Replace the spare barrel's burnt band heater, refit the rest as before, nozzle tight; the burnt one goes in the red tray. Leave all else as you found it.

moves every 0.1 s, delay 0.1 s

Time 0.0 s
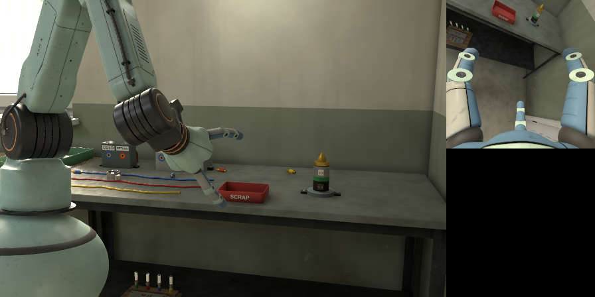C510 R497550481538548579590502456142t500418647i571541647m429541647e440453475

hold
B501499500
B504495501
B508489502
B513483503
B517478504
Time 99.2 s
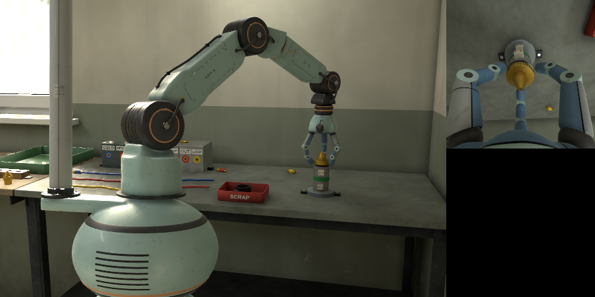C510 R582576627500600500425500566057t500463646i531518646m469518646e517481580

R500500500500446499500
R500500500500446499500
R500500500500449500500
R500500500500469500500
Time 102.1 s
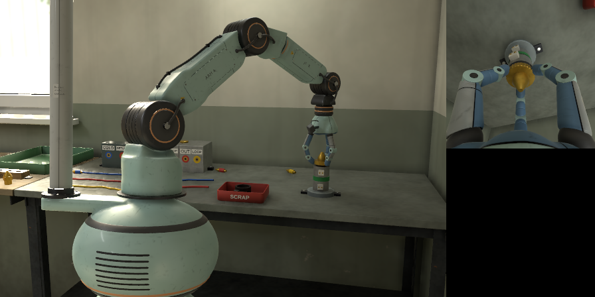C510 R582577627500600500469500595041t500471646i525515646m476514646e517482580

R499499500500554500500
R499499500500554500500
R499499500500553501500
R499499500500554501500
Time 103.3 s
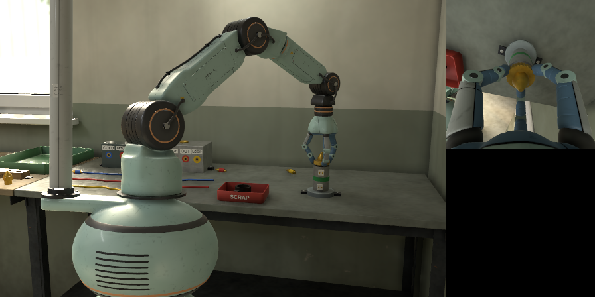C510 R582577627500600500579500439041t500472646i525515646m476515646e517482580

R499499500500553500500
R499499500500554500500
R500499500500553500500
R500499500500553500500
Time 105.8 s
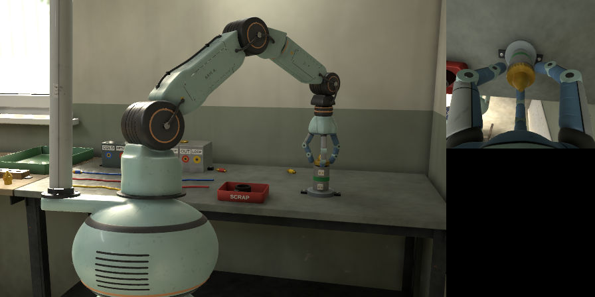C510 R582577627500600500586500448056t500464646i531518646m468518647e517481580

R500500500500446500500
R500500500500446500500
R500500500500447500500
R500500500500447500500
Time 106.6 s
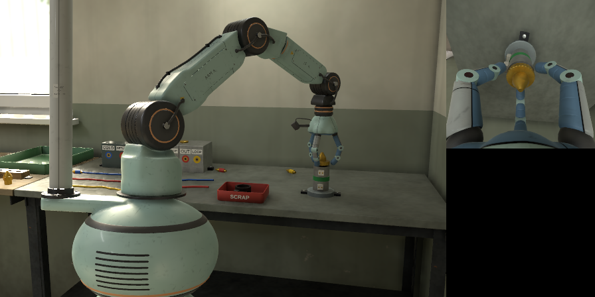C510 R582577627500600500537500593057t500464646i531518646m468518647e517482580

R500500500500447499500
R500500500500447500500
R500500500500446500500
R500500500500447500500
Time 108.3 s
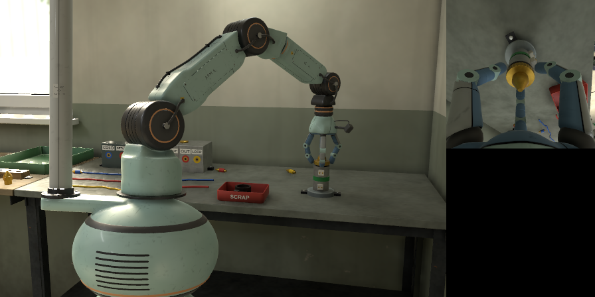C510 R582577627500600500406500465052t500466646i529517647m470517647e517482580

R499500500500509500500t500506496i491495495m510494495
R499501500500526500500t500517491i477487487m522486487
R500500500500544500500t500526487i468483480m531481480
R500499500500552500500t500527487i467483480m532481480
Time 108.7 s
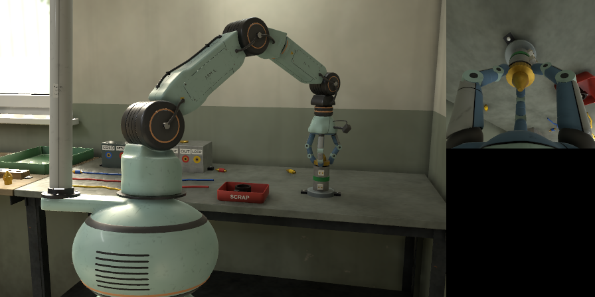C510 R582577628500600500401500485042t500470646i526514646m476514646e517482580

R500499500500553500500i467482479
R500499500500554500500m532481479
R500499500500554500500
R500499500500554500500
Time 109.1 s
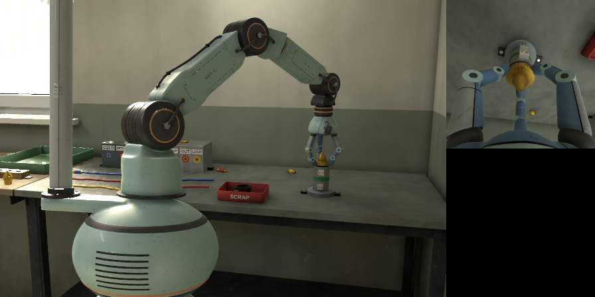C510 R582577628500600500420500560041t500471646i525514646m476514646e517482580

R499499500500553501500
R499498500500553501500
R499499500500554500500
R499499500500555500500
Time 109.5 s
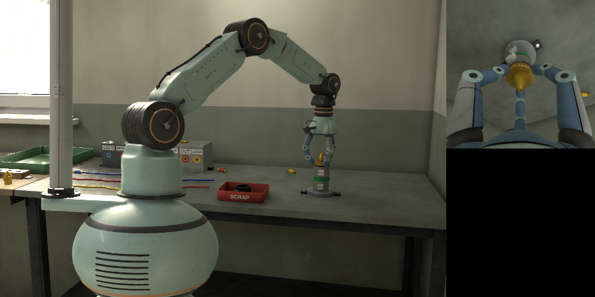C510 R582577628500600500488500599041t500471646i525514646m475514646e517482580

R499498500500553501500
R499498500500554501500
R499499500500553500500
R499499500500554500500
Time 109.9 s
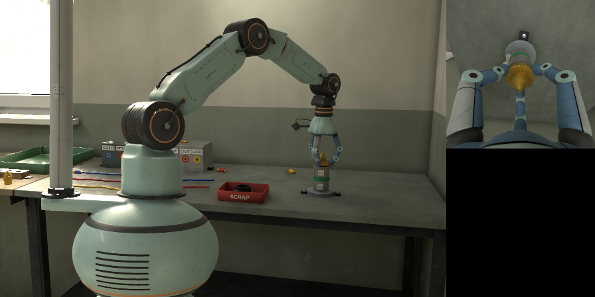C510 R582577628500600500572500570041t500471645i525514646m475514646e517482580

R499498500500554501500
R499498500500553501500
R499499500500554500500
R499498500500554500500
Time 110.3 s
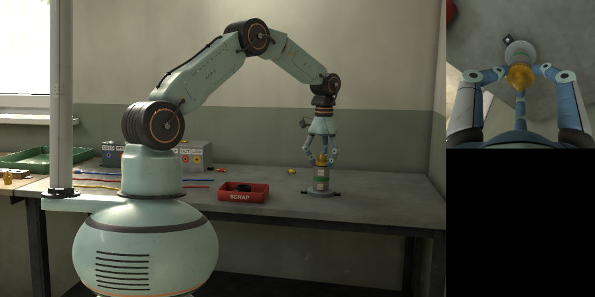C510 R582577627500600500600500496041t500471645i525514646m476514646e517482580

R499498500500554500500
R499499500500555500500
R499498501501553500500
R499498501501553500500
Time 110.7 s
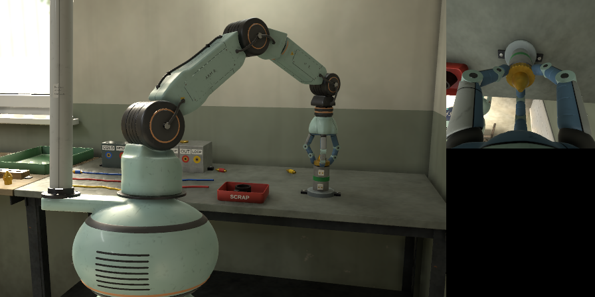C510 R582578627500600499572500431041t500471645i525514646m476514646e517482580

R499498500500554500500
R499498501500554500500
R500498501500554500500
R500498500500555500500
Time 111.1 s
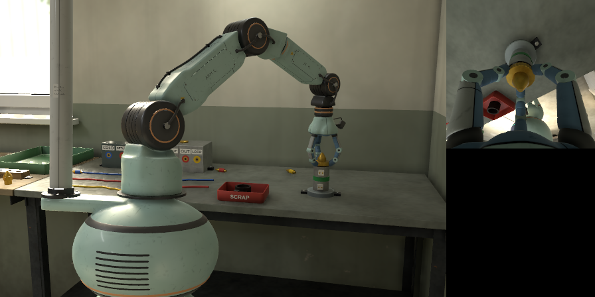C510 R582578627500600500490500401041t500471645i525514646m476514646e517482580

R500498500500550500500m531480480
R500498500500532500500
hold
hold
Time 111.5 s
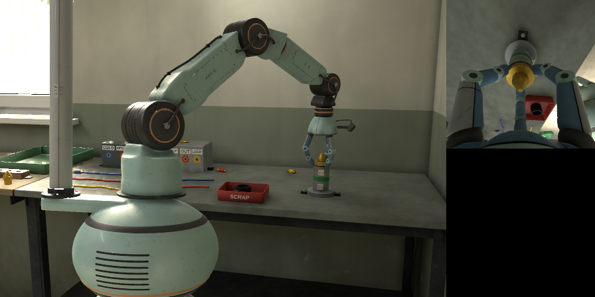C510 R582578627500600500438499422041t500471645i525514646m475514646e517482580

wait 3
R500497500
hold
hold
R500496500t500514495i483489492m518489492
R500496500501498500500t500499500i499500500m501500500
R500496500501496500500t500498500i502501500m498501500
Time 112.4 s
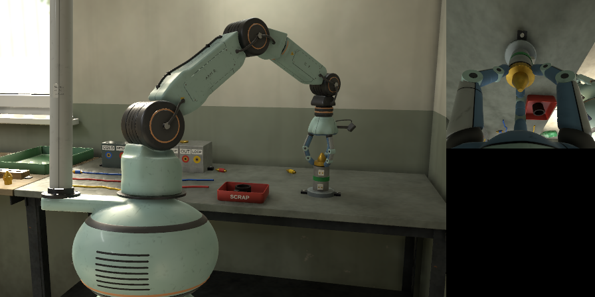C510 R582577627500600500437499422042t500471646i525515646m475514646e517482580

R499497500500492499500t500496500i503501500m497502500
R499499500500476499500t500496500i503501500m497502500
R500501500500460500500m498501500
R500501500499453500500t500500499
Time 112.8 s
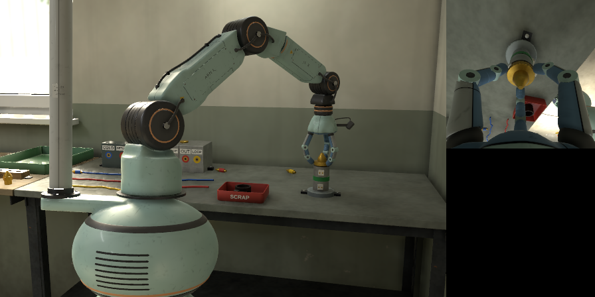C510 R582576628500600500460501408050t500466646i528516646m471516647e517481580

R500501500500451500500t500501500i502501500m498501500
R500500500500450500500t500499501i502501500
R500500500500452500500t500498501i502501500m498502500
R500500500500451500500
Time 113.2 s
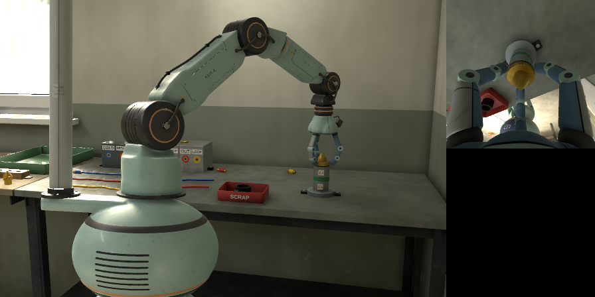C510 R582577627500600500533500406054t500465646i530517647m470517647e517481580

R500500500500451500500t500499500
R500500500500451500500t500499500
R500500500500451500500
R500500500500451500500
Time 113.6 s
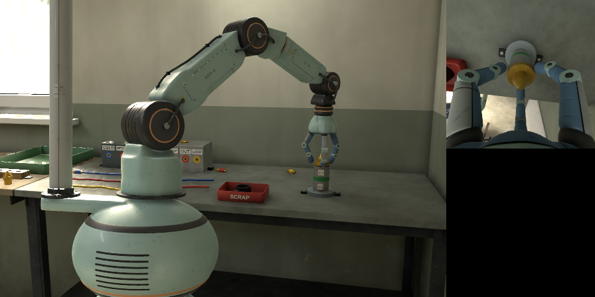C510 R582577627500600500592500461056t500464646i531518647m469518647e517482580

R500500500500451500500
R500500500501450500500
R500500500501450500500
R500500500500451500500
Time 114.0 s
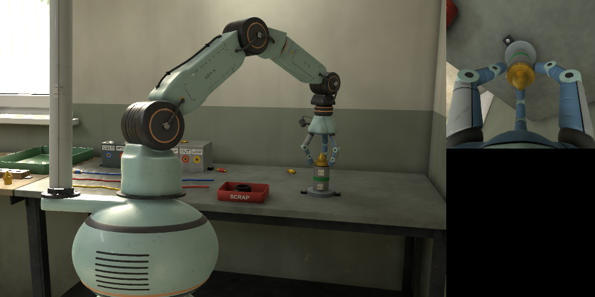C510 R582577627500600500594500535056t500464646i531518647m469518647e517481580

R500500500500452500500
R500500500500451499500
R500500500500454499500
R500500500500472500500
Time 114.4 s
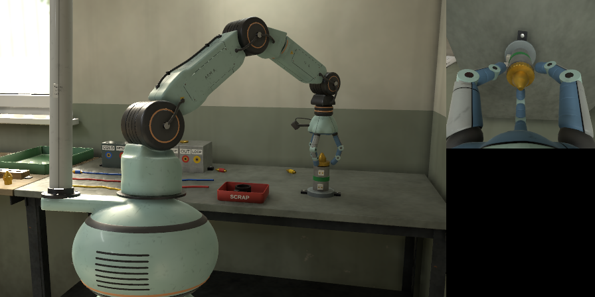C510 R582577627500600500555500584056t500464646i531518647m469518647e517481580

R500500500500490500500
hold
hold
hold
hold
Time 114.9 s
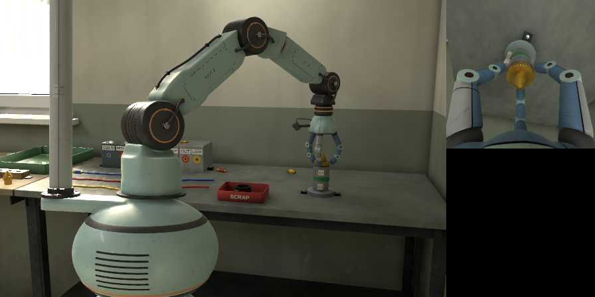C510 R582577627500600500540500592056t500464646i531518647m469518647e517481580

R500502500
hold
hold
hold
R500500500500501500500t500511500i490494500m511494500
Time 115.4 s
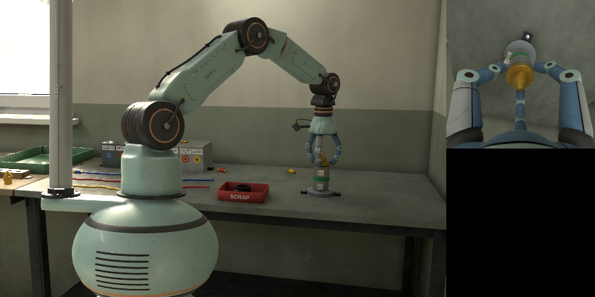C510 R582577628500600500540500592056t500464646i531518647m469518647e517481580

R500500500500502500500
R500500500500503500500t500508500i494496500m507496500
R500500500500508500500t500506497i491495496m510494495
R500501500500523501500t500517492i477487488m523486487
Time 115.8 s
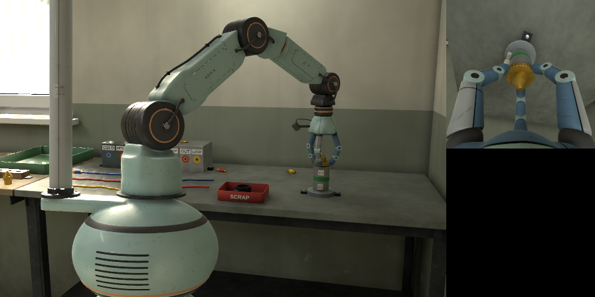C510 R582577627500600500546500589044t500470647i526514647m474516648e517481580

R499501500500539501500t500527486i466482478m533479477
R499500500500546500500
R499499500500547500500
R499499500500548500500
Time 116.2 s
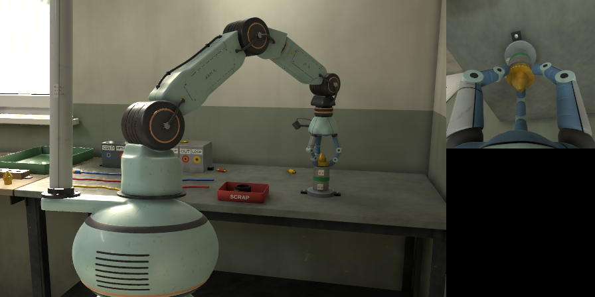C510 R582577627500600500586500551041t500472646i525514646m476515646e517482580

R500499500500547500500i467482479m532479479
R500499500500547501500
R499499500500547501500
R499499500500548500500
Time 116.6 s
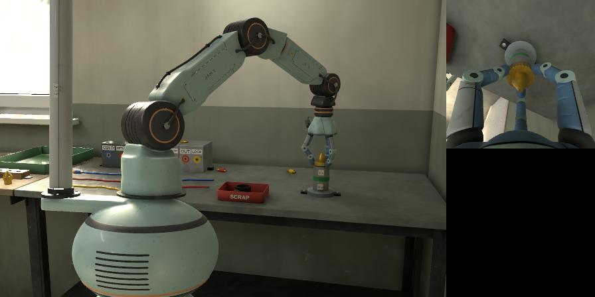C510 R582578627500600500596500472041t500472645i525514646m476515646e517482580

R499499500500545500500
R499499500500538500500
R499499500500528501500
R499499500500523501500
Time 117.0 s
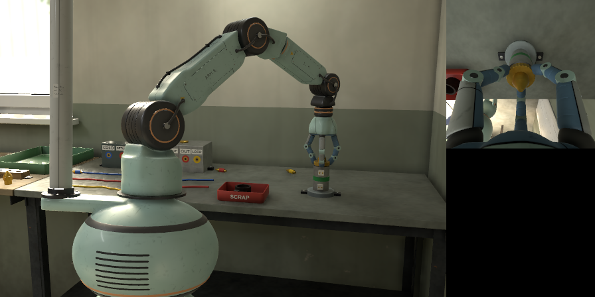C510 R582578627500600500566500425041t500472645i525513646m476516646e517482580

R499499500500522500500
R499499500500523500500i466484479m530477480
R500499500500523500500
R500499500500523500500i464486479m528476480
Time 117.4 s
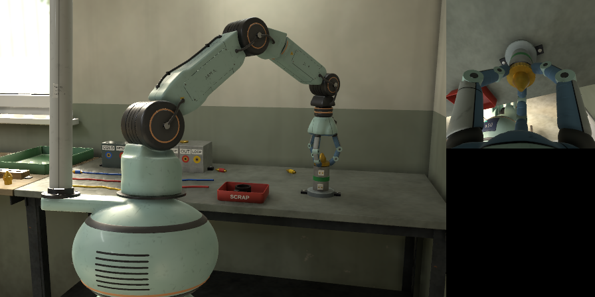C510 R582578627500600500541500409041t500472646i527512646m478517646e517482580

R500499500500522500500
R500499500500523501500
R500499500500522501500i463487479m527474480
R500499500500517500500i461490478m525472480
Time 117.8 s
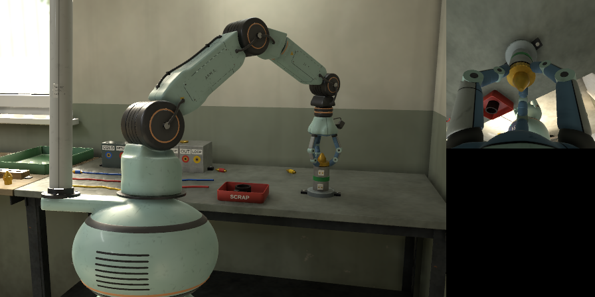C510 R582578627500600500510500400041t500472645i528509646m480519646e517482580

R500499500500512500500i460493478m523469480
R500500500500498500500i459495479m521467480
Ri459496479m521465480
hold
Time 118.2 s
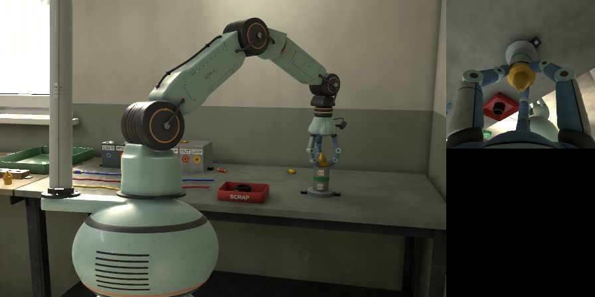C510 R582578628500600500505500400041t500472645i528509646m480520645e517482580

Rt501525488i459496479m522465479
hold
Rt501520491i467495484m519472484
R499499500t500507498i489498497m507492497
Rt500499500i501500500m499501500
R500498500t500497500i502502500m497501500
R500497500t500495500i503503500m495501500
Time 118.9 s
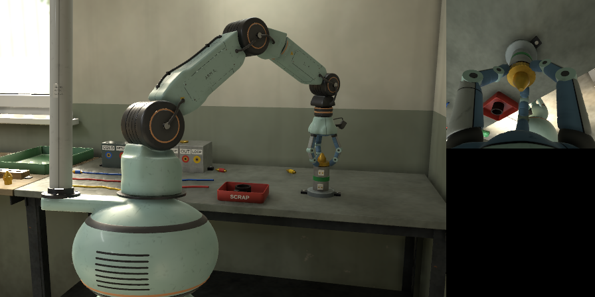C510 R582577628500600500504500400046t500470646i531509646m479522646e517482580

R500490499t500482500i513512500m482506500
R500480499t500479500i517516500m477507500
R498468498501499498500t500484500i513513500m481505500
R495460495503498496500i506507500m490501500
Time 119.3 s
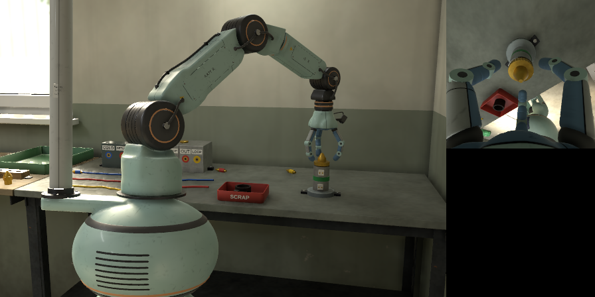C510 R582571627500600500504500400080t500451646i543521646m461526646e516480579

R489461490505495493500i501503500
R484469486507493490500
R482476486508492489500
R482481486507492488500
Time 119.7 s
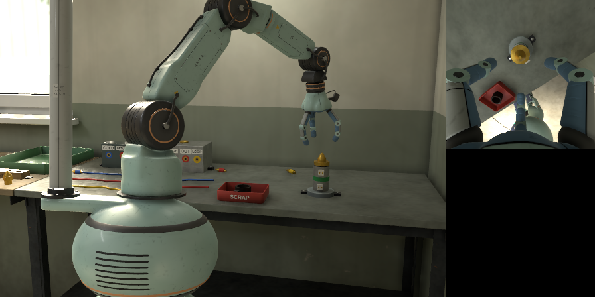C510 R577556623512599510512509401089t500447646i546526646m455527646e505465571

R482484486507492487500
R482484485507492487500
R483485486506493488500
R484487487505494489500
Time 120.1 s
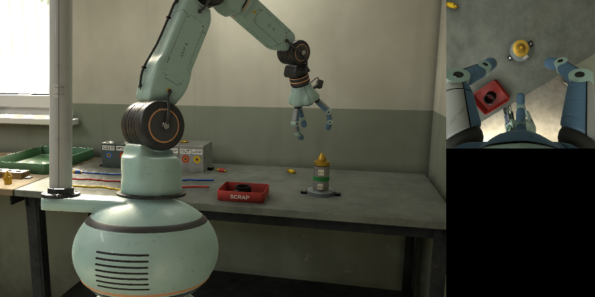C510 R569547616531592525529516406089t500447646i546526646m455526646e485450557

R487489490504495491500
R491492493502496493500
R495497497501498496500
hold
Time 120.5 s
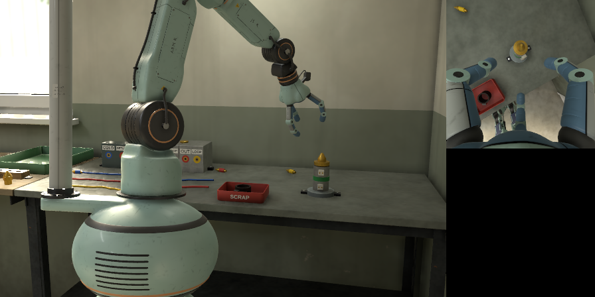C510 R564544613539587531536517408089t500447646i546526646m455526646e477446552

R501500500
hold
R500500500
hold
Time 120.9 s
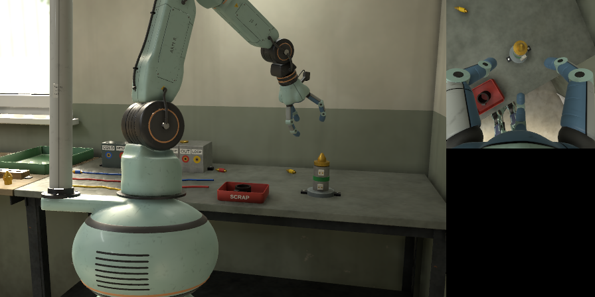C510 R565544613539587531536517408089t500447646i546526646m455526646e477446552

hold
hold
hold
hold
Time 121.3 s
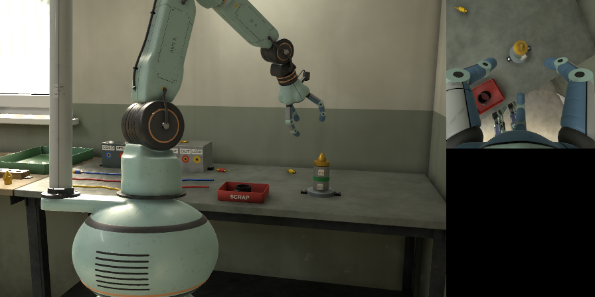C510 R565544613539587531536517408089t500447646i546526646m455526646e477446552

hold
hold
hold
hold
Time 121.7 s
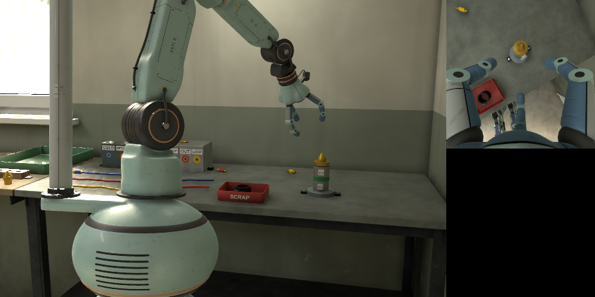C510 R565544613539587531536517408089t500447646i546526646m455526646e477446552

done
